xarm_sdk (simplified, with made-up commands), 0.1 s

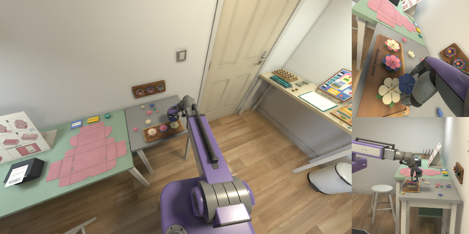R 617 98 81, 1 -1 -100, 35 94 0, 28, tips 15 13 122, 15 76 123, 6 35 84, -9 31 77, -18 32 69. Base. Camera 32 160 816, 63 -10 -77, -15 -99 0
arm.set_servo_cartesian([616.6, 97.6, 80.9, -179.9, 0.8, 159.6])
arm.set_gripper_position(255)
arm.move_thumb(14.7, 12.7, 121.8)
arm.move_index(15.2, 76.2, 122.9)
arm.move_middle(6.1, 35.0, 83.7)
arm.move_ring(-8.5, 30.7, 76.6)
arm.move_little(-17.8, 32.0, 68.7)
base.move(0.0, 0.0, 0.0)

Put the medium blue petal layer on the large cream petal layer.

arm.set_servo_cartesian([607.2, 98.9, 80.1, -179.8, 0.2, 162.4])
arm.set_gripper_position(239)
arm.move_thumb(14.4, 13.5, 121.6)
arm.move_index(15.2, 75.1, 122.8)
arm.move_middle(6.0, 34.9, 83.7)
arm.move_ring(-8.6, 30.4, 75.8)
arm.move_little(-17.3, 32.2, 69.1)
base.move(-0.2, -0.2, 0.0)
